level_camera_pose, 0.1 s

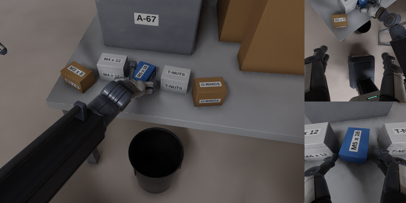R -48 598 563, 17 60 78, 97 2 -23, 82, tips 0 -51 145, 12 48 146, -12 48 146. L -357 319 435, 34 94 5, 65 -20 -74, 126, tips 0 75 145, 12 -74 147, -12 -74 147. Camera 1193, 0 78 62, 100 0 0
R488650391517560578597502477082t500500500i500500500m500500500 L411580359534594505565480426126t500500500i500500500m500500500

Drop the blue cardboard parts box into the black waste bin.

R489650392518560578597502477078t500503500i500498500m500498500
